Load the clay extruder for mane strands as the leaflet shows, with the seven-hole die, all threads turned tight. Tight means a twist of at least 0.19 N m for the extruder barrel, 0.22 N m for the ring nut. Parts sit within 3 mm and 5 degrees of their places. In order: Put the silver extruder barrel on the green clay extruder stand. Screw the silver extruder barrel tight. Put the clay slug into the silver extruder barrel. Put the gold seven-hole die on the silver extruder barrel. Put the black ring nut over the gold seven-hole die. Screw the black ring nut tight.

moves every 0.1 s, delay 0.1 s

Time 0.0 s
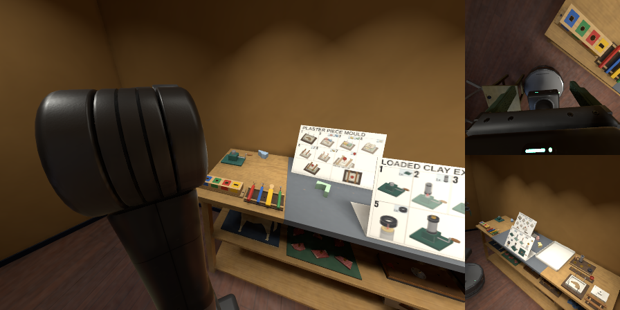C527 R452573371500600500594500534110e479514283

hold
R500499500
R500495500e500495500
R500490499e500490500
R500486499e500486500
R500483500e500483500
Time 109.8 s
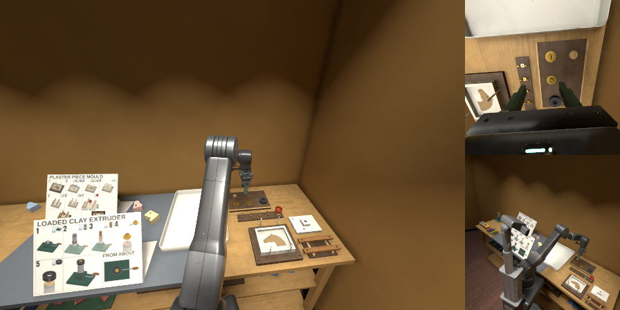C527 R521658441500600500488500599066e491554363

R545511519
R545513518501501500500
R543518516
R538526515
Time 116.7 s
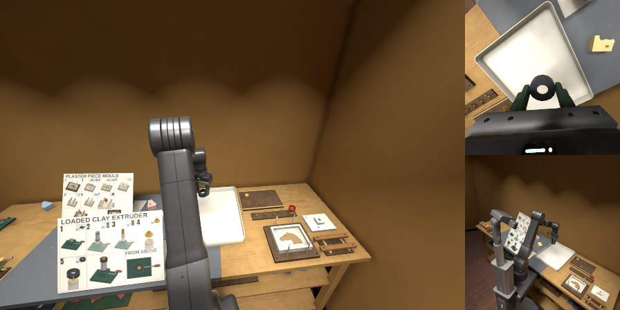C527 R459645418500600501406500535051e465534341

B512549499
B513552499
B513555500
B514558500
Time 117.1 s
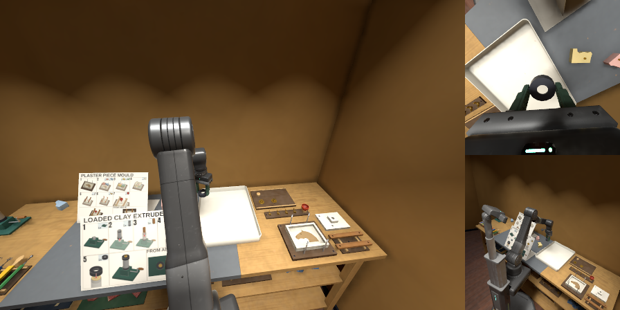C527 R459645418500600501406500535051e466534341

B514561499
B515563499
B516565500
B516567500
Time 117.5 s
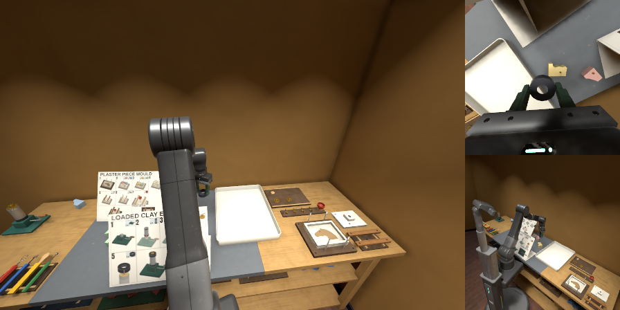C527 R459645418500600501406500535051e467534341

B516569499
B517570499
B517571499
B517571500
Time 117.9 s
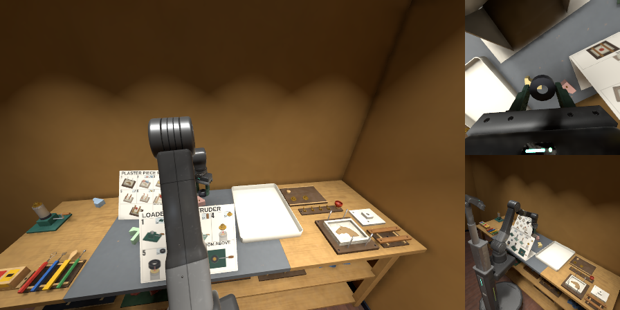C527 R459645418500600501406500535051e467534341

R500499499 B517571500
B517571499
B517571499
B517571499
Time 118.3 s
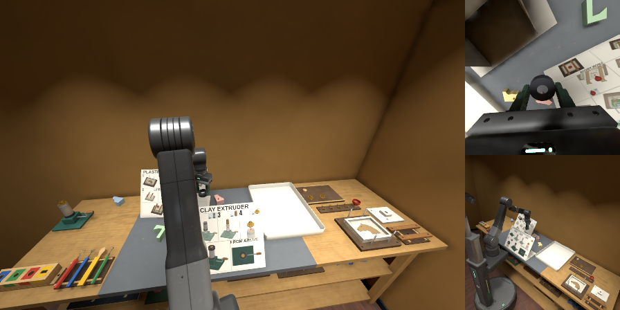C527 R459645418500600501406500535051e467534341

B517570499
B517568500
B516566500
B515565499
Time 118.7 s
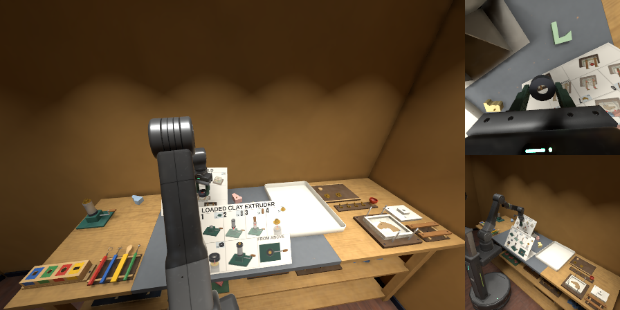C527 R459645418500600501406500535051e467534341

B515563499
B515560500
B514557500
B513555499
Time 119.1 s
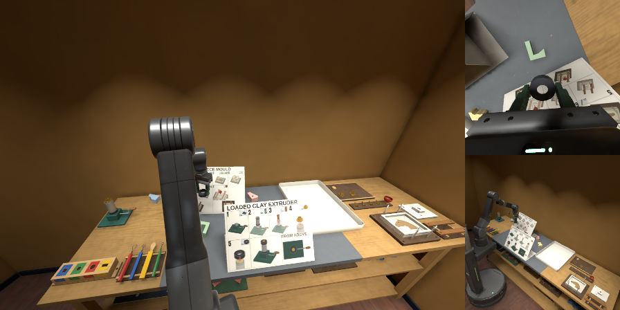C527 R459645418500600501406500535051e467534341

B512552499
B511548500
B511544500
B510541500
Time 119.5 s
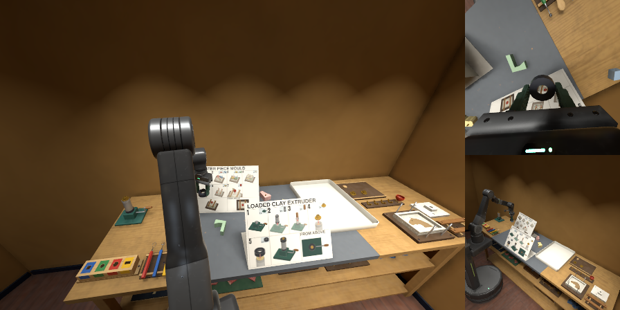C527 R459645418500600501406500535051e466534341

B509537499
B508533499
B507528500
B506524500
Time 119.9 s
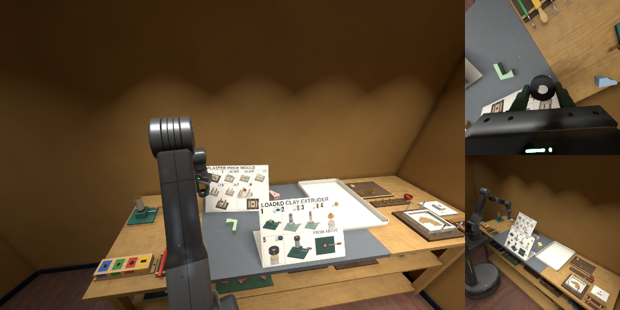C527 R459645418500600501406500535051e465534341

B504519500
B503515500
B502510500
B502506500
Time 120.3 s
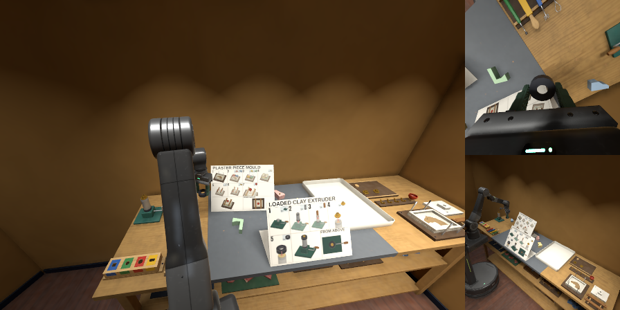C527 R459645418500600501406500535051e464534341

hold
hold
hold
hold
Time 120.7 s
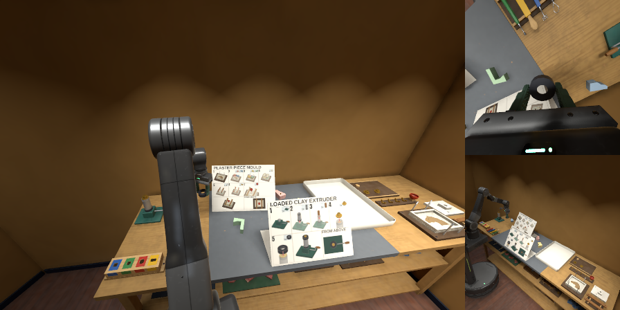C527 R459645418500600501406500535051e463534341

hold
R487499500500497500500
R472500502500493500500
R459500503500489500500
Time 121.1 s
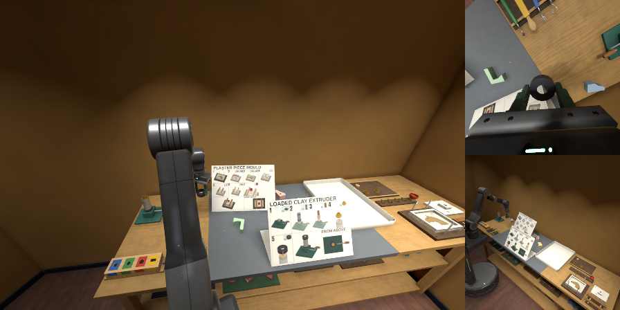C527 R455645418500600501405500532051e462534341

R452500503500487500500
R448500504500486500500
R447500504500486501500
R448500504501486501500
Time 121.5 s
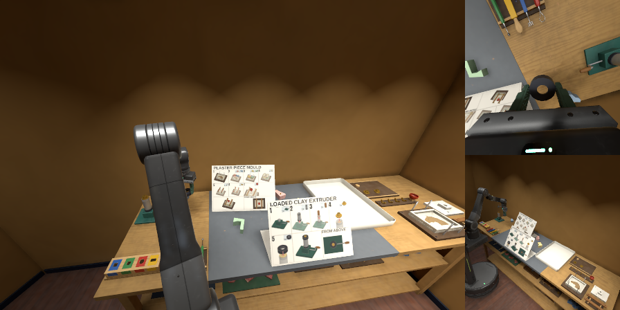C527 R433645420500600500401500512051e453538342

R448500503501486501500
R448500504500486500500
R448500504500487500500
R448500504500487501500
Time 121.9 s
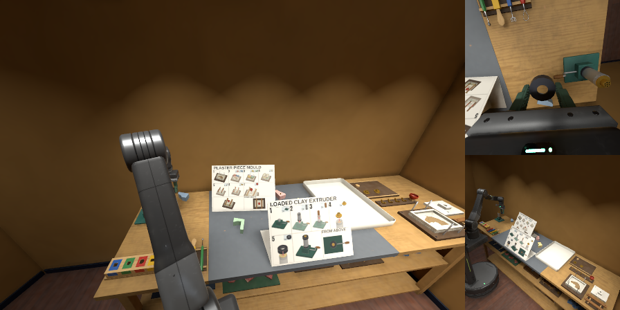C527 R410646422500600501400501491051e441544344

R449500504500486501500
R449500504500486501500
R449501504500486500500
R450504504500486500500
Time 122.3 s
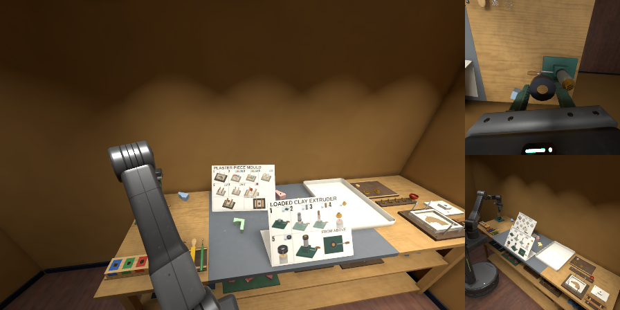C527 R387646425500600500405500470051e429554347

R455508504500486501500
R472514502501488501500
R489518500501492501500
R499511499500496501500
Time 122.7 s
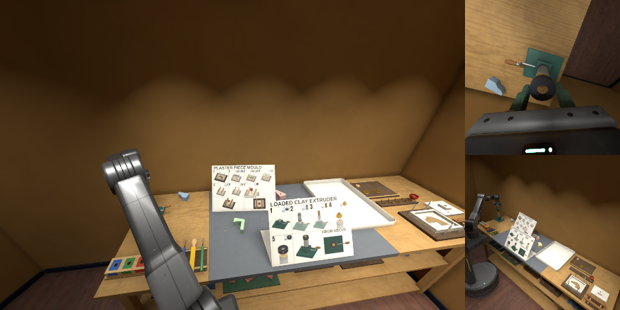C527 R371651426500600501412500452051e419567349

hold
hold
R502499500
hold
R502499500
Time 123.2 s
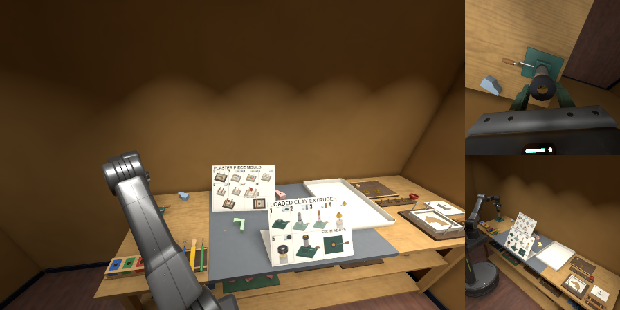C527 R370653426499600500413500450051e418568350

R503499500
hold
hold
hold
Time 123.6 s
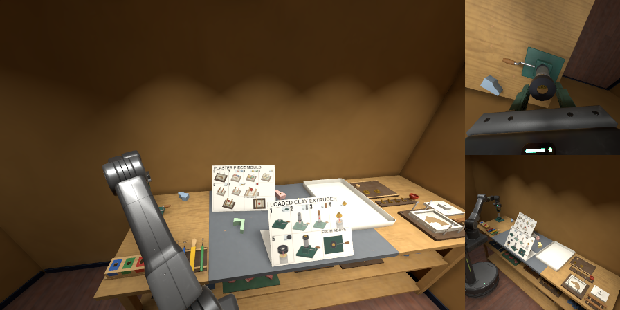C527 R371653426499600500413500450051e418568350

R502505499
R502512499
R501512499
R501509500
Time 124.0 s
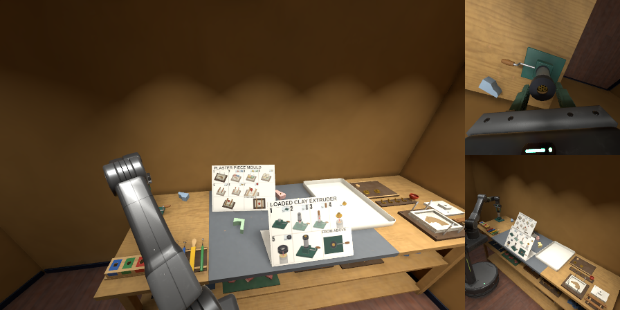C527 R371657426499600500413500450051e418569350

R501507499
R501506499500504500500
R501505499500523500500
R501505500500544500500
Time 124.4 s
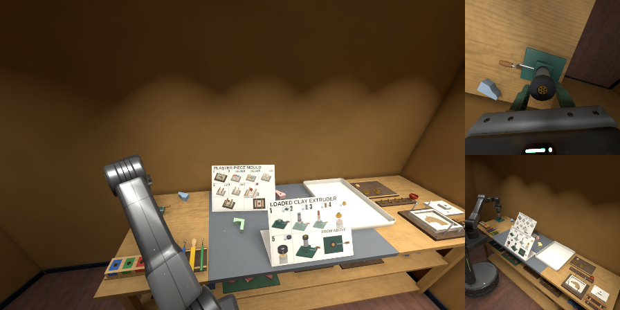C527 R371659426499600500410499456051e417570351

R502502500500553499500
R502501500500554500500
R502501500500555500500
R502501500500555500500
